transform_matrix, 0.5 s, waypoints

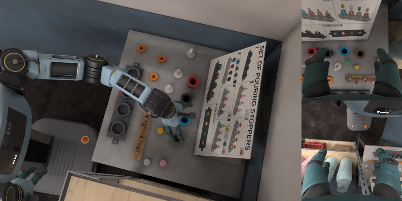R 234 -134 347, 0 0 -100, 0 100 0, 112, tips 19 -66 131, 19 66 131, -19 66 131, -19 -66 131. L 643 179 172, 42 -3 -91, -9 -100 0, 112, tips 19 66 131, 19 -66 131, -19 -66 131, -19 66 131. Base. Camera 573 -37 1295, -5 24 -97, 99 16 -1
right matrix: -1.000 0.001 -0.002 0.234 0.001 1.000 -0.001 -0.134 0.002 -0.001 -1.000 0.347; gripper: 0.112; thumb: 0.019 -0.066 0.131; index: 0.019 0.066 0.131; middle: -0.019 0.066 0.131; ring: -0.019 -0.066 0.131
left matrix: 0.902 -0.089 0.422 0.643 -0.082 -0.996 -0.035 0.179 0.423 -0.003 -0.906 0.172; gripper: 0.112; thumb: 0.019 0.066 0.131; index: 0.019 -0.066 0.131; middle: -0.019 -0.066 0.131; ring: -0.019 0.066 0.131
base: 0.000 0.000 0.000

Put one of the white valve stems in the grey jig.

right matrix: -1.000 0.001 -0.003 0.234 0.001 1.000 -0.002 -0.135 0.003 -0.002 -1.000 0.347
left matrix: 0.903 -0.080 0.421 0.638 -0.075 -0.997 -0.030 0.233 0.422 -0.004 -0.906 0.156; gripper: 0.085; thumb: 0.019 0.049 0.131; index: 0.019 -0.050 0.131; middle: -0.019 -0.050 0.131; ring: -0.019 0.050 0.131
